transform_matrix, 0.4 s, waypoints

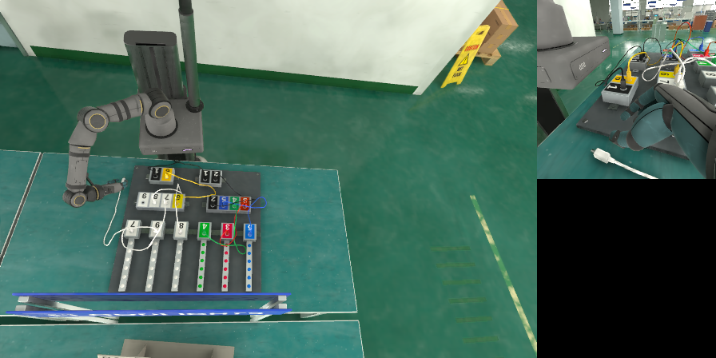R 310 -182 70, -72 12 -68, 17 99 0, 11, tips 12 22 104, 13 56 105, 6 36 62. Base. Camera 997 194 1366, -44 20 -88, 14 98 15
matrix: -0.672 0.166 -0.722 0.310 0.114 0.986 0.122 -0.182 0.732 0.000 -0.681 0.070; gripper: 0.011; thumb: 0.012 0.022 0.104; index: 0.013 0.056 0.105; middle: 0.006 0.036 0.062
base: 0.000 0.000 0.000

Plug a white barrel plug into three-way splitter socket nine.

matrix: -0.666 0.220 -0.713 0.284 0.153 0.976 0.158 -0.197 0.730 -0.004 -0.683 -0.002; gripper: 0.012; thumb: 0.013 0.022 0.104; index: 0.013 0.057 0.106
